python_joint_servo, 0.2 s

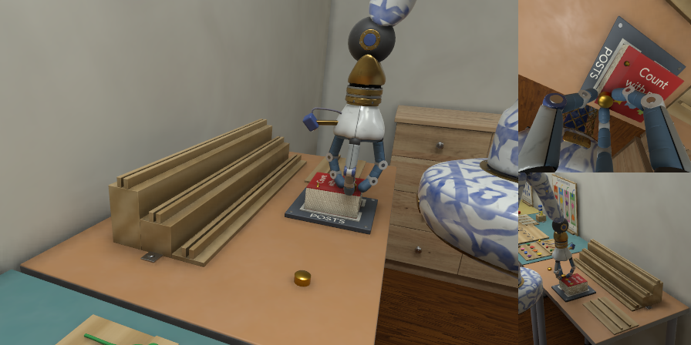R joints -15 17 -8 141 7 22 91, 345 41 74, 1 0 -100, 0 -100 0, 26, tips 0 -20 145, 18 11 145, -20 10 146. Torso joints 498. Base. Camera 277 701 301, 34 -89 -31, -93 -37 5
arm.servo_j([-0.264, 0.290, -0.135, 2.469, 0.114, 0.380, 1.596])
arm.gripper.move(0.026)
arm.move_thumb(0.000, -0.020, 0.145)
arm.move_index(0.018, 0.011, 0.145)
arm.move_middle(-0.020, 0.010, 0.146)
torso.move(0.498)
base.move(0.000, 0.000, 0.000)

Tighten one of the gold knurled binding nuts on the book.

arm.servo_j([-0.238, 0.290, -0.109, 2.466, 0.096, 0.381, 1.515])
